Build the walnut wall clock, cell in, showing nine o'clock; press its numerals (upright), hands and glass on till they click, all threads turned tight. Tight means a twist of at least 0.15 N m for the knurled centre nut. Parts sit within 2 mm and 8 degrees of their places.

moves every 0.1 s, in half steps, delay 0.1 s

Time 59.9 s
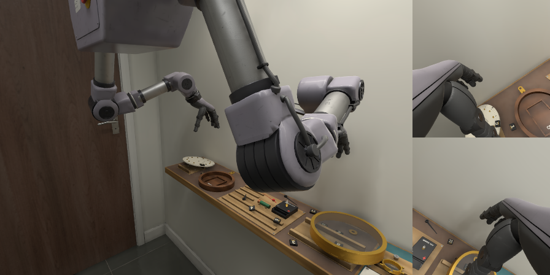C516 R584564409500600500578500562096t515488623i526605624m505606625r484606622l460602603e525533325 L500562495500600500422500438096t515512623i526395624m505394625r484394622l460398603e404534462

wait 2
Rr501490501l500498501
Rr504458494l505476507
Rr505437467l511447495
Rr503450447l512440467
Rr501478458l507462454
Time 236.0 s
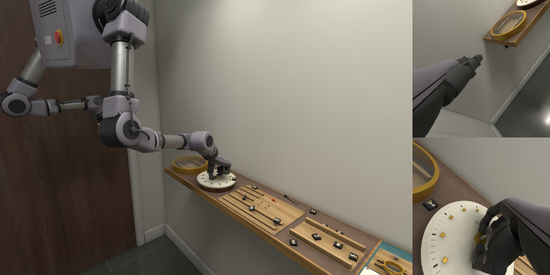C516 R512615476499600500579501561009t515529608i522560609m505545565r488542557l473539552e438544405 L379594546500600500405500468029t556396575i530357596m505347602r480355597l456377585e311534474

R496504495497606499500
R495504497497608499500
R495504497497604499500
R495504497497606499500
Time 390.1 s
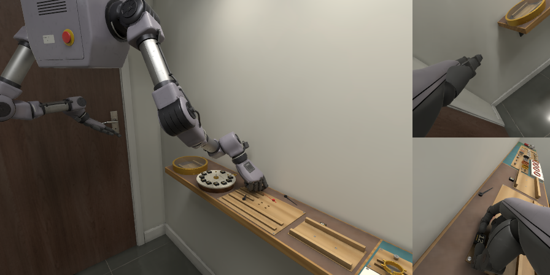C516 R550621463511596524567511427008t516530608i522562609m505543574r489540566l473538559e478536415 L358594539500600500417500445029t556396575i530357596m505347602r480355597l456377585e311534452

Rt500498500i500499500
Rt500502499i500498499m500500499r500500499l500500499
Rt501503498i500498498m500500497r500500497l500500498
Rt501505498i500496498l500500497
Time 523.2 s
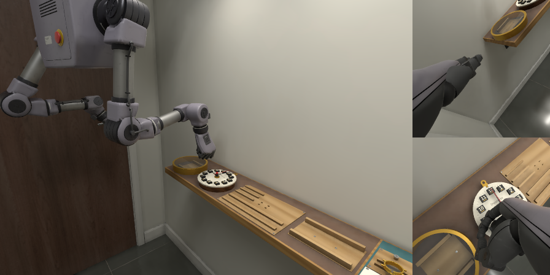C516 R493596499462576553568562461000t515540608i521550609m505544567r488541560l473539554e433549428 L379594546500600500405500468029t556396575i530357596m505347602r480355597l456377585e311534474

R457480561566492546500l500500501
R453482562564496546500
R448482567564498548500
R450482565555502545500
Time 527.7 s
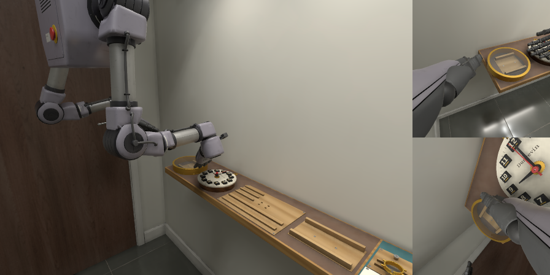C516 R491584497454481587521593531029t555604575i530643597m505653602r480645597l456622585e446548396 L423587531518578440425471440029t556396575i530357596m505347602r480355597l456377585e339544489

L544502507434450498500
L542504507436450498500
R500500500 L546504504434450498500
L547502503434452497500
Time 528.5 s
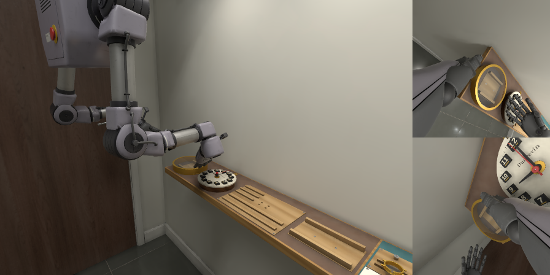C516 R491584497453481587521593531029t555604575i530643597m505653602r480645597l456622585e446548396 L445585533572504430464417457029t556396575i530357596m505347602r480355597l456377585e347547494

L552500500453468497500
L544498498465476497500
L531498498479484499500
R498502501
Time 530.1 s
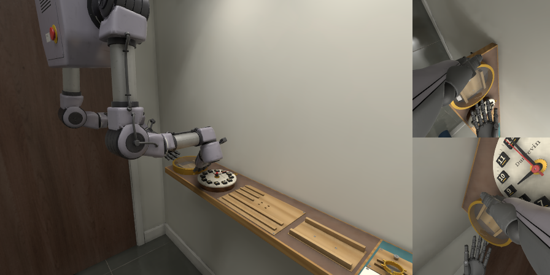C516 R490589499453481586521593531029t555604575i530643597m505653602r480645597l456622585e446549399 L458589532585481451468407480029t556396575i530357596m505347602r480355597l456377585e357549490

R493500511 L510500492m500499499
R492500509 L510500491m500499499
R492500509 Lr500501501
Rr500499501 Lm500501501
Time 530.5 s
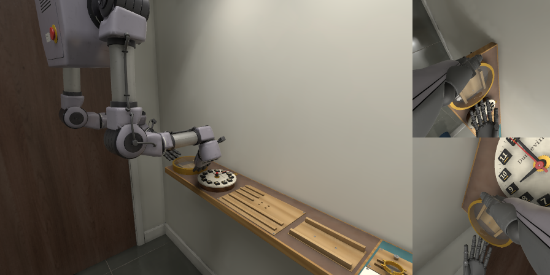C516 R490589500453484587523593530030t555604575i530643597m505655600r480645596l456622585e444549401 L460590531586483451470407478031t556396575i530357596m505344599r480354596l456377585e359549488

Rm500498502 Lm500502502r500502503
Rm500498503r500499502 Lm500501501
Lm500502502
Rm500497503 Lm500503503
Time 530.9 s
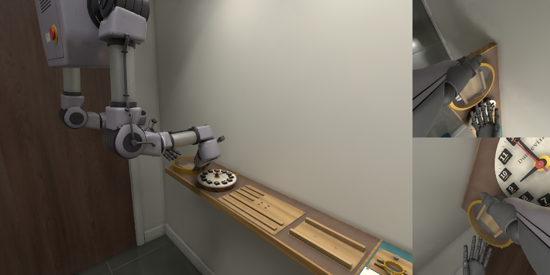C516 R489589501454484587523593529030t555604575i530643597m505655601r480646597l456622585e443549401 L460590531586484451470407478031t556396575i530357596m505344599r480354596l456377585e359549488

R496498506r500499500 L505498496m500504504
R496488506r500499501 L505486496m500505504
R496472506m500497503r500499501 L504472494m500504504
R495456504r500497503 L504456494m500503503r500503503
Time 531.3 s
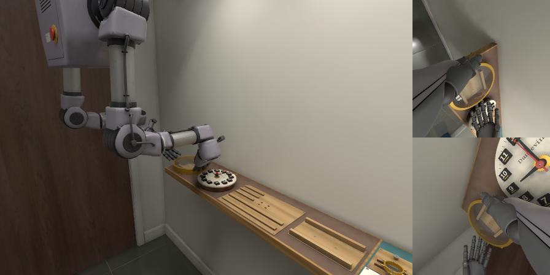C516 R489588501453484587523593529030t555604575i530643597m505655599r480647595l456622585e443549401 L460588531586484451470407478030t556396575i530357596m505346600r480354596l456377585e358549487

R496446506m500497504 L503446497m500501502
R497446505m500497504r500496505 L505444496
R497450505m500496505 L505450496m500503503r500504504
R497458503m500495506 L505458496m500505506
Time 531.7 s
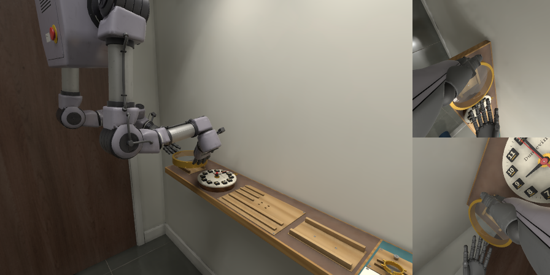C516 R489579501453484587523593529031t555604575i530643597m505656599r480646595l456622585e441549400 L460580531586484452470407478031t556396575i530357596m505344599r480354596l456377585e357549486

R495466504m500494507 L503468497m500507508r501504505
R495480504m500494507 L503480495m500508509
Rm500494507 Lm500506507r501504505
Rm500494507 Lm500506507
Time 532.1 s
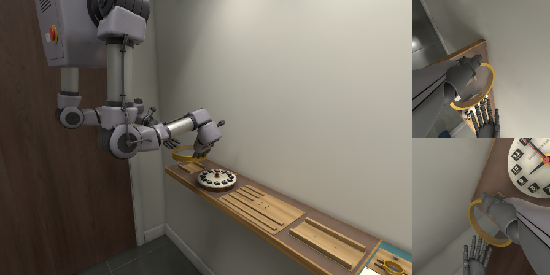C516 R489573501454484587523593529030t555604575i530643597m505655600r480646596l456622585e441548399 L459573531586484452470407478030t556396575i530357596m505346601r480355597l456377585e356548485

Rm500493507 Lm500506507
Rm500493508
Rr500496504 Lr501504505 B500498499
B499489496
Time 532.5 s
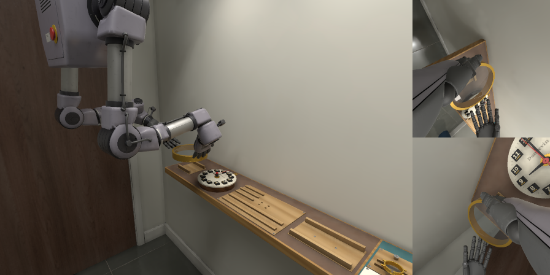C516 R489573500454484587523593529030t555604575i530643597m505654601r480646597l456622585e441548399 L459573531586484452470407477030t556396575i530357596m505346601r480355597l456377585e356548485

B497474491
Rr500496504 L510498491494502496500r500503503 B495458486
Rm500494506 B494448482
B493442479
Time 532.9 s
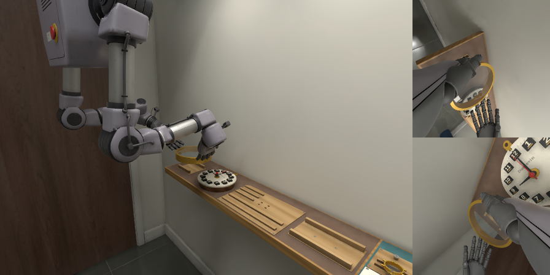C516 R496573491456484588524593529030t555604575i530643597m505654602r480645597l456622585e445548390 L467573523585485449470407478030t556396575i530357596m505346602r480355598l456377585e363548479

Rm500494506 Lr500504503 B493441479
Rr500496504 B493443480
Rm500494507 B495454483
Lr500503503 B496465487
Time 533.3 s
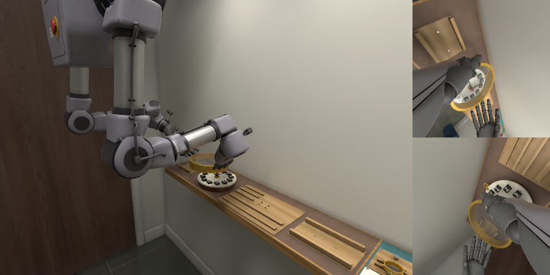C516 R516573462461485591526593527029t555604575i530643597m505653602r480644598l456622585e459548364 L489573496581485444469407480030t556396575i530357596m505346601r480356598l456377585e383548458

Rr500497503 Lm500507507r500502503 B498480493
Rm500494506
Rm500495505r500498503
Rm500494505 Lr500503504
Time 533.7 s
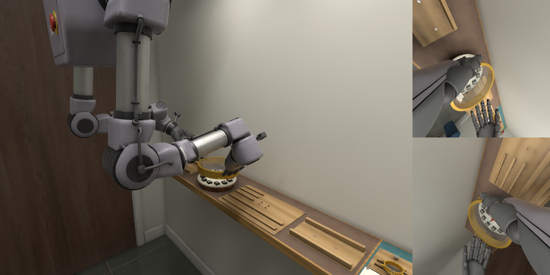C516 R520573455463485592526593526029t555604575i530643597m505653602r480644598l456622585e461548359 L494573489580485442468407481030t556396575i530357596m505347602r480356598l456377585e386548454

Rm500494506r500497504
Lm500506507
Rm500493507
Lr500503503
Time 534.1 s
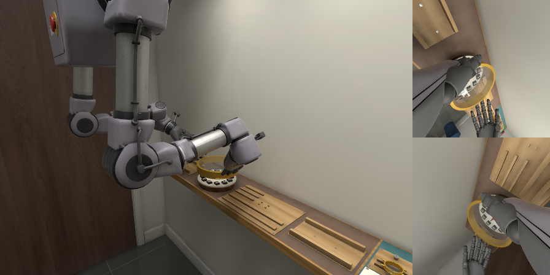C516 R520573455463485592526593526029t555604575i530643597m505653601r480645598l456622585e461548360 L493573489580485442468407481029t556396575i530357596m505347602r480355598l456377585e386548455

Rm500493508
Rm500492508r500497503
Rm500493508
R496498508m500494507
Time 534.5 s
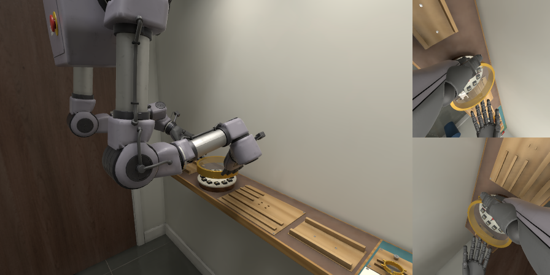C516 R520573455463485592526593526029t555604575i530643597m505653602r480644598l456622585e461548359 L493573489580485442469407480030t556396575i530357596m505346602r480355598l456377585e386548455

R495502510 L503500497
R494506513506498506500 L503504501
R493516511m500494506 L504516499
R494526508m500495505r500498502 L505526496
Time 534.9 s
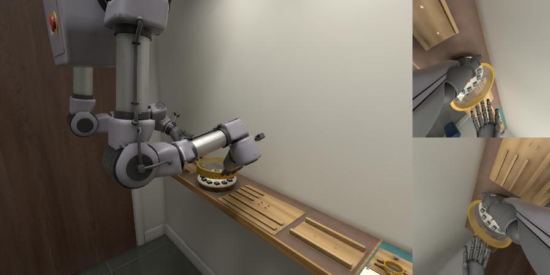C516 R520575456463484591526593526029t555604575i530643597m505654602r480644598l456622585e461549361 L493575490580485442469407480030t556396575i530357596m505346602r480355598l456377585e386548456

R496532506m500494506 L506530492
R496530508m500493507 L504530494
R496518508 L504520494
R496506506
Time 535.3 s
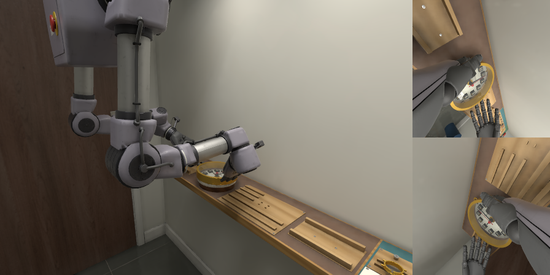C516 R520581456463484591525593526030t555604575i530643597m505654601r480645597l456622585e462549361 L493581490580485442468407481030t556396575i530357596m505346602r480355598l456377585e387549456

Lm500507506
hold
Rm500493508 Lm500507507
Lm500508508
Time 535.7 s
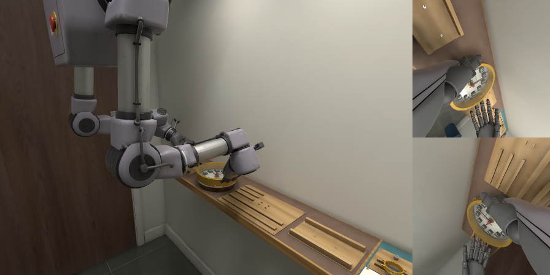C516 R520581456463484592525593526029t555604575i530643597m505654601r480645597l456622585e462549361 L493581490580485442469407480029t556396575i530357596m505347602r480356598l456377585e387549456

L504498494
R494498508505498503500 L504502494
R492500509r500497503 L503504495494502494500r500502502
R494502508507500502500 L503504495
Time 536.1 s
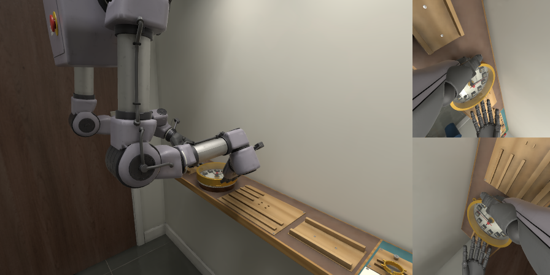C516 R519582456462485591526593526030t555604575i530643597m505654602r480645597l456622585e461549361 L493582490580484442468407481029t556396575i530357596m505347602r480356598l456377585e387549457

R494504508 L504504494m500508508
R496504508r500497504 L506506494
R496504508m500493507
hold
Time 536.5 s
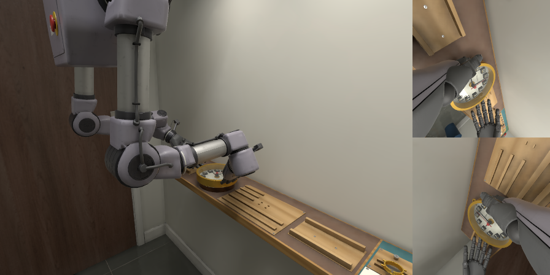C516 R520583456463485592527593526029t555604575i530643597m505654602r480645598l456622585e461549362 L493584490580484442468407481029t556396575i530357596m505347602r480356598l456377585e387549457

R494498506506498504500 Lr500501502
Rm500493507r500498503 Lm500508509
hold
R497496505r500497503 L503498495m500507508r500503503
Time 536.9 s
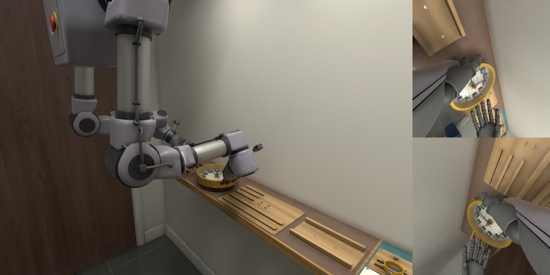C516 R519583456463485592527593526029t555604575i530643597m505653602r480645598l456622585e461549362 L493584490580484442468407481029t556396575i530357596m505347602r480355598l456377585e387549457

R500496500r501494506 L500498500m500507507r501504504
R505496496r501495505 L497496505m500506507r500503503
R506496494m500495505r500499501 L496494508r500501500
R506492494r500499500 L496492506
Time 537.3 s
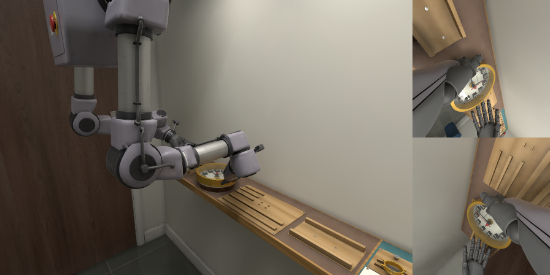C516 R520583455463484591526593527027t555604575i530643597m505650606r480641602l456622585e462549360 L492583491580483442467407482028t556396575i530357596m505349605r480358601l456377585e386548458

R503484497r500502497 L496484506497500497500m500503503r500498497
R500476500r500503496 L499478503m500501501r500497498
R497474505m500504496 L503472497m500497497
R494478508m500506494r500502498 L509478489m500495494
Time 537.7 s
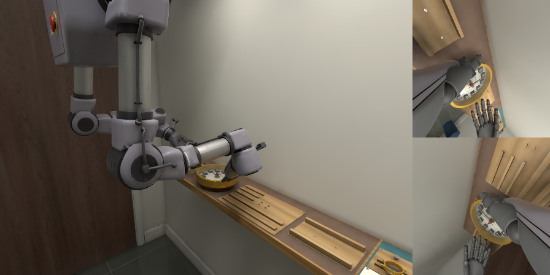C516 R521579455463482591525592528026t555604575i530643597m505647608r480643599l456622585e463549359 L492580492580481442466408483027t556396575i530357596m505352608r480355597l456377585e384548460

R490492516501500502500 L513490483m500497496r500500499
R489504518 L513504483m500496495r500499498
R493510511 L508508491m500497496
R497512503 L502514499r500499498
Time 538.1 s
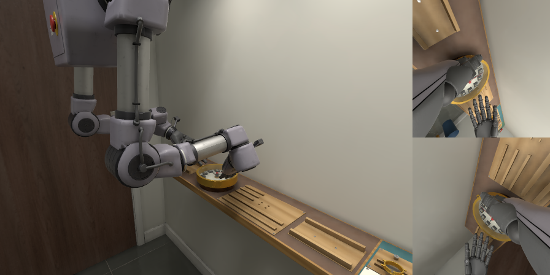C516 R519578458463482591524593529029t555604575i530643597m505653602r480644597l456622585e461549362 L494578489580481442466408483028t556396575i530357596m505349605r480357600l456377585e387549456

R500520500 L500520500m500497496r500498497
R500524500 L500524500m500497496
R500524500r500501499 L500522500m500497497r500497496
R497522499501500502500m500504496r500503497 L497522499
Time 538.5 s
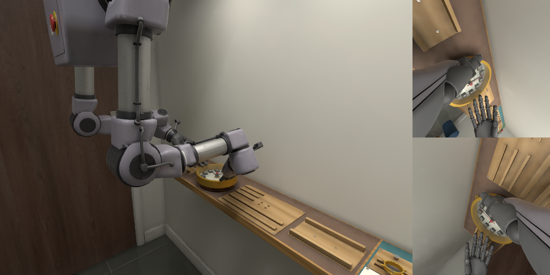C516 R519581458463482591525592529027t555604575i530643597m505649607r480640602l456622585e461549362 L494581489580481442466408483027t556396575i530357596m505352609r481361605l456377585e387549457

R496518499m500505495 L499518496498500501500m500494493r499493491
R494510500m500506494r499506494 L501510496m500491489r499491489
R494496502m500508491r499509491 L500496494r499489487
R494484500m500509490r499510490 L498484494r499488485
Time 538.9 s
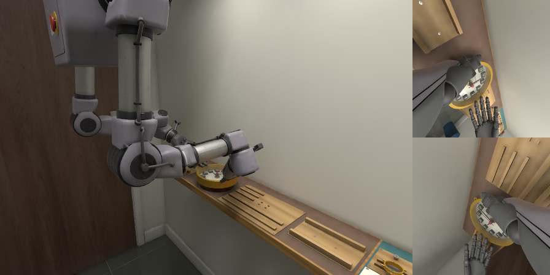C516 R519582458463483591525593528026t555604575i530643597m505647609r481638604l456622585e461549363 L494582490580482442467407482026t556396575i530357596m505353609r481363606l456377585e388549456

R496478499m500509491r499509491 L497478497m500490488r499489486
R497480497m500508490r499508490 L496480499m500492490r499492488
Rm500503497r499506493 Lm500494493r499495492
R500496500m500498503r500499501 L500496500m500501502r500498497
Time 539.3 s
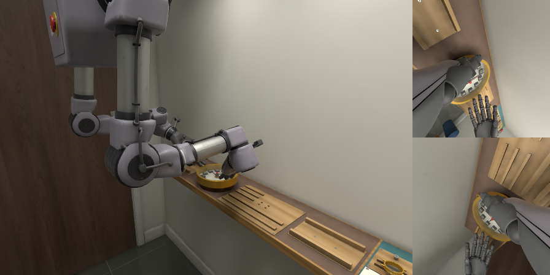C516 R519578458463482591524593529031t555604575i530643597m505657598r480648593l456622585e461549362 L494578489580481443466407483031t556396575i530357596m505343596r480354596l456377585e387549456

Rm500497503r500496505 Lm500504506r500499499
Lm500505506
Lr500499498
R500498500r500499501 L500498500m500501501
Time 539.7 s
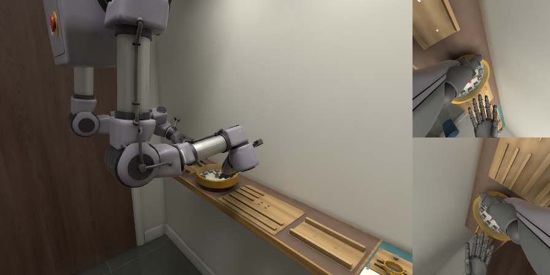C516 R519578458463481591524593529029t555604575i530643597m505653602r480645597l456622585e461549362 L494578489580481443466407483029t556396575i530357596m505347602r480353596l456377585e386549456

R499484498 L498484501r500501501
R500464494 L496464499r500502502
R495442478 L479442501
R491428459 L458428501r500501501
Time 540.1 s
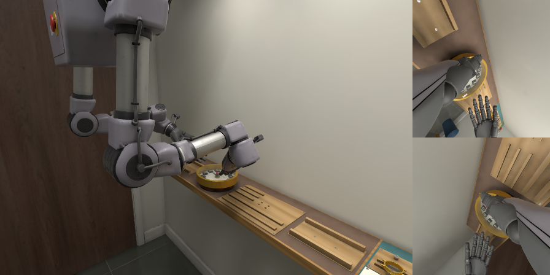C516 R519573457463481591524593529029t555604575i530643597m505653602r480644597l456622585e460549361 L493573489580481443466407483029t556396575i530357596m505347602r480355597l456377585e385548456

R486430446 L441430500
R485438442 L439438501
R488452451 L449452500
R490464463 L462464500
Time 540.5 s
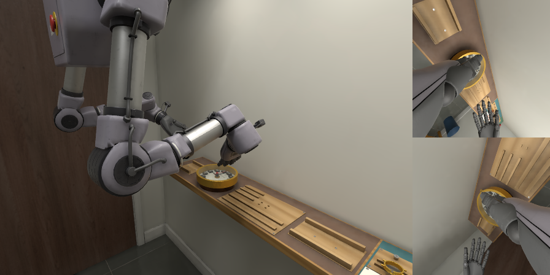C516 R516558445463482591524593528029t555604575i530643597m505653602r480644597l456622585e461544343 L481558489580482443467407483029t556396575i530357596m505347602r480355597l456377585e367543462

R493482479 L479480501
R498494492
L500500500
hold
